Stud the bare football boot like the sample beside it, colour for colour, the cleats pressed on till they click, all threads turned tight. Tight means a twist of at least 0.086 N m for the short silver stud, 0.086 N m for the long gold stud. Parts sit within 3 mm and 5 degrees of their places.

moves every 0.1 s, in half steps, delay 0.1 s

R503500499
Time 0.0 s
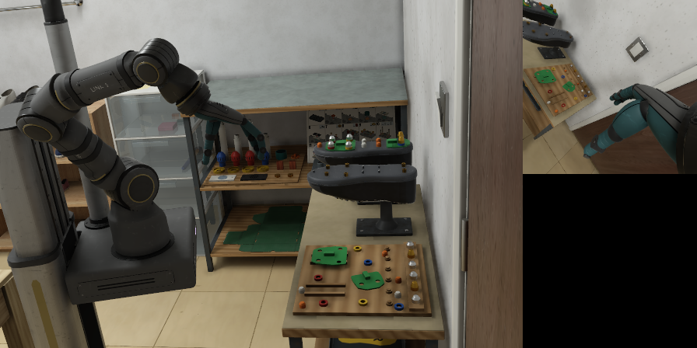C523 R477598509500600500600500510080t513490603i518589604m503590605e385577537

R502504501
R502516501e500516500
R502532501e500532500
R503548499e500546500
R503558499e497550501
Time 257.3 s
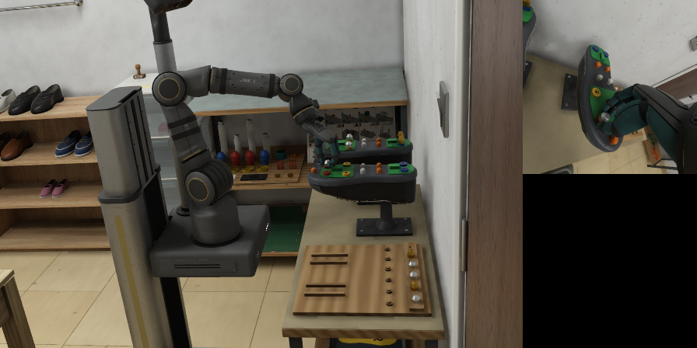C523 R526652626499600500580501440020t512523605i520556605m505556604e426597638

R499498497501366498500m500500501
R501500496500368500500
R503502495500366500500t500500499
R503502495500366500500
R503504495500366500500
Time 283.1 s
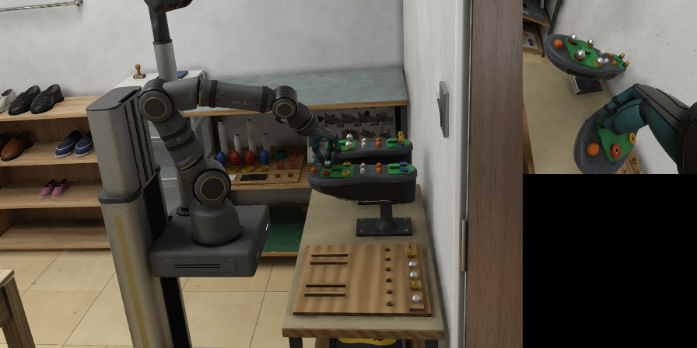C523 R526652628501600500593499536001t515532603i519541604m507551605e425596615

R502500489t495508497i500497499m499492497
R503502485t500501500i501501501m501499500
R504502483t501500500i501502501m501501500
Rt499499499i500503500m500501499
Rt498498500i500502500m500501499
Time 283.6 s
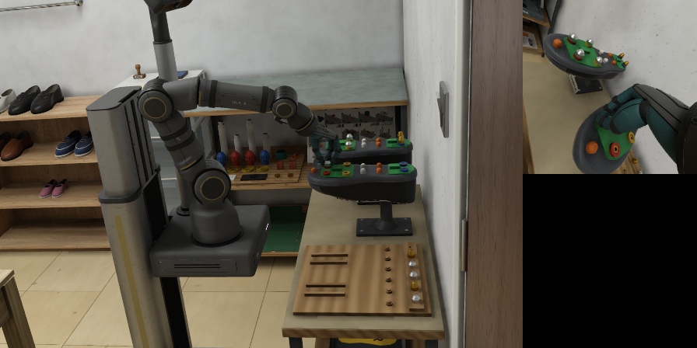C523 R526652627501600500593499536004t518531604i520543605m508553606e425596615

R504502491499500502500t497497500i500503500m500502499
Rt496490500i500513500m499507499
Rt495489501i500515500m498508500
Rt494488500i499515499m498505500
Rt497496501i500507500m499499501
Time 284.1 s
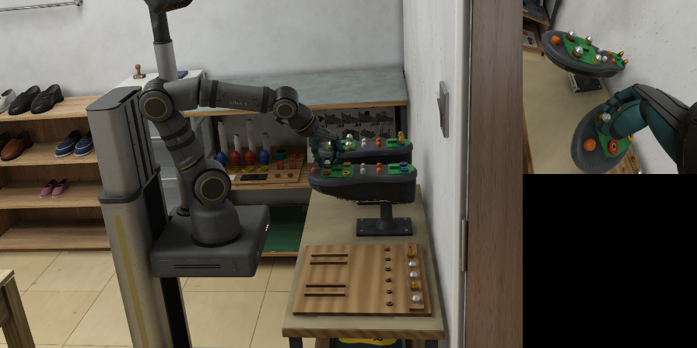C523 R527652626500600500593500536027t513520604i520558605m506561605e426596615

Rt499500500i500501500m499497500
Rt501503500i500497501
hold
R500498500
R502490497
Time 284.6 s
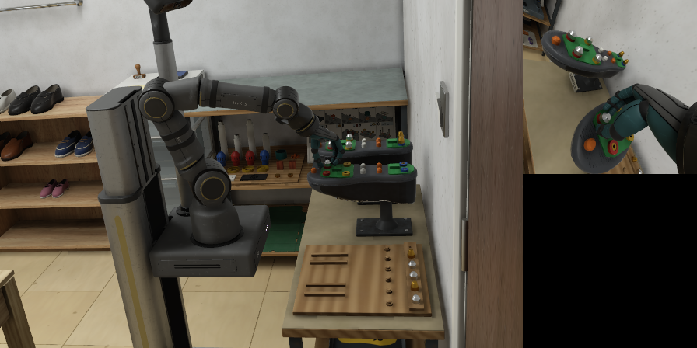C523 R527652626500600500593500536025t513520604i520558605m505558605e426596615

R507474490
R516464472500498500500
R533466445500496500500
R548476419500494500500
R557490401500494500500
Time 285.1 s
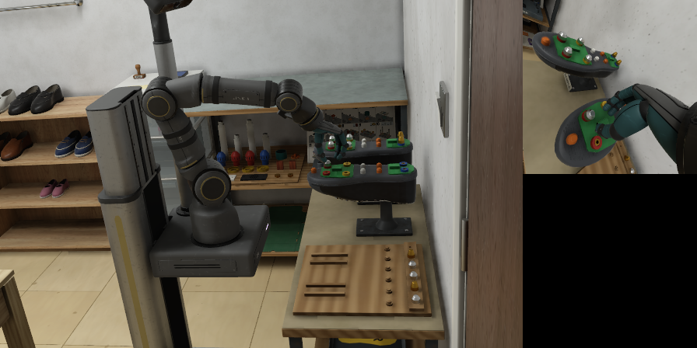C523 R531646618500600500592500538025t513521604i520558605m505558605e431594615

R561504392500494500500
R562520390500494500500
R563532393500494500500
R561542396498494499500
R559552398498492499500
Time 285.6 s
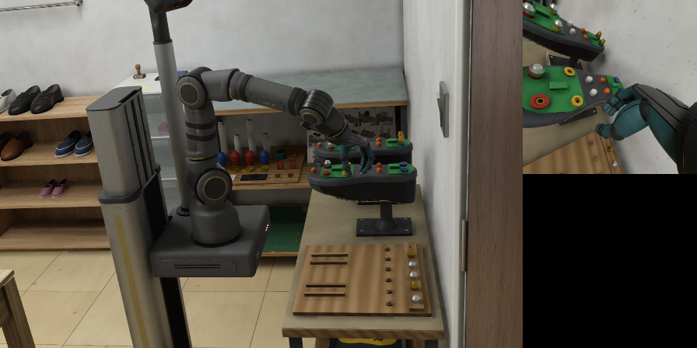C523 R545651594499600501590501543025t513521604i520558605m505558605e458593621

R557560401498492499500
R555568405498492499500
R554570406499494497500
R553572408501494498500
R553572408501494498500
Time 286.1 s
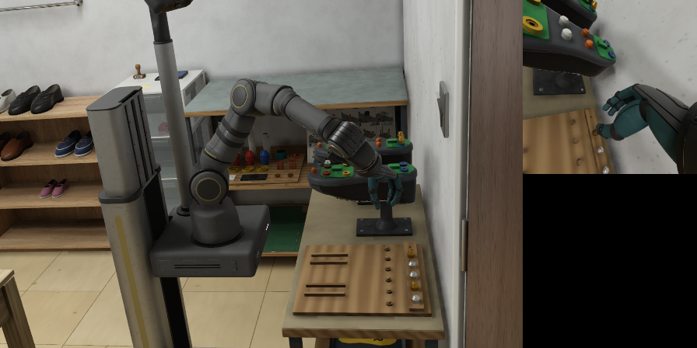C523 R557665572500600500588500548025t513521604i520558605m505558605e487605616

R549572415500494500500
R541572426
R531566446498498499500
R518554469
R509536487
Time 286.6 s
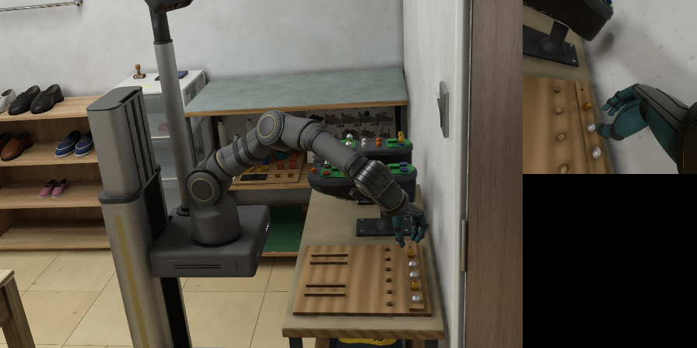C523 R566679558499600500586500551025t513521604i520558605m505558605e497620604

R503518495
hold
hold
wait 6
R499500502
hold
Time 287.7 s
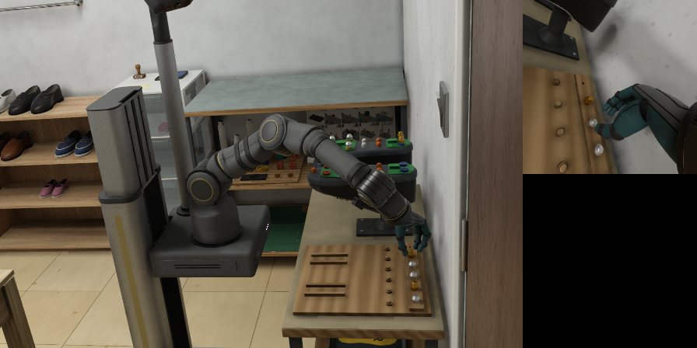C523 R566683557500600500586500551025t513521604i520558605m505558605e498622602

hold
hold
R500508500
R500520500
R500530500
R500534500
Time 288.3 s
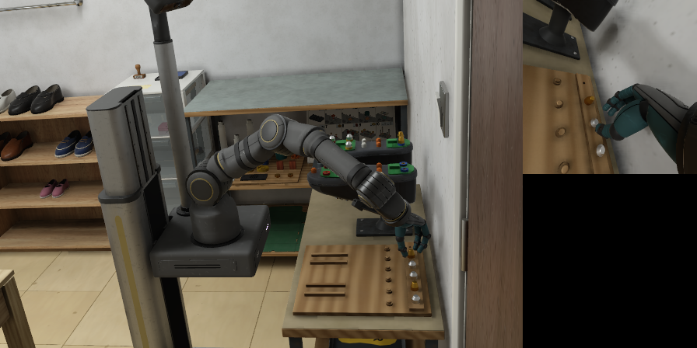C523 R566685557500600500586500551025t513521604i520558605m505558605e499623602

R500532500
R500528500
R500520500
R500512500
R500506500
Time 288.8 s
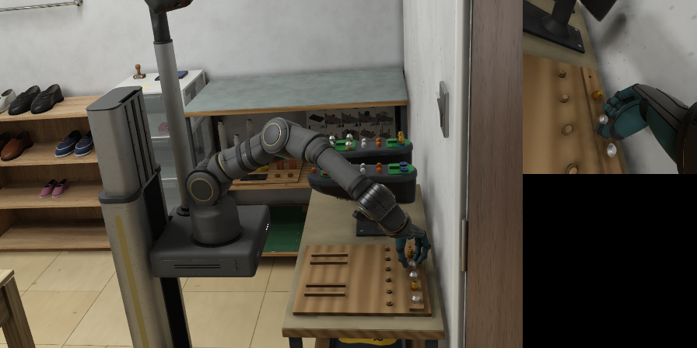C523 R566691557500600500586500551025t513521604i520558605m505558605e500624601

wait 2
Rt500501500i500497500m500498500
Rt500503500i500495500m500496500
Ri500495500m500496500
Rt500504500i500494500m500496500
Rt500504500i500494500m500496500
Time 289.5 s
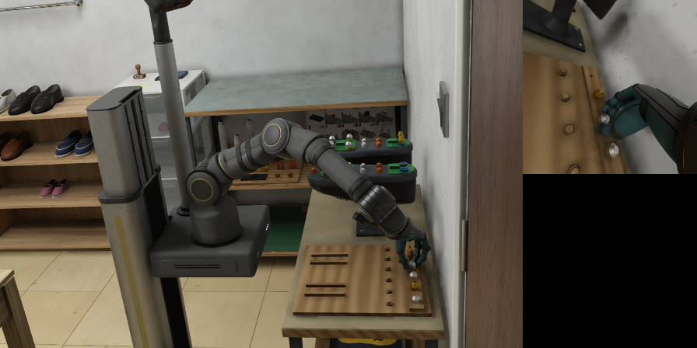C523 R566692557500600500586500551019t513523604i520554606m505555605e500625601

Ri500494499m500496500
Rt500503500i500494499m500495500
Rt499500500i500498500m500499500
Rt500505499i500498499m500499499
Rt501509497i499497498m500498498
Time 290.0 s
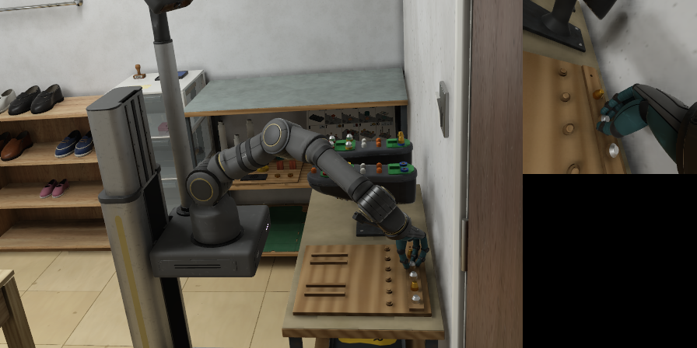C523 R566692557500600500586500551013t513524605i520549606m505551606e500625601

Rt501510497i499496498m500497498
Ri499495499m500496499
hold
hold
Rm500495498
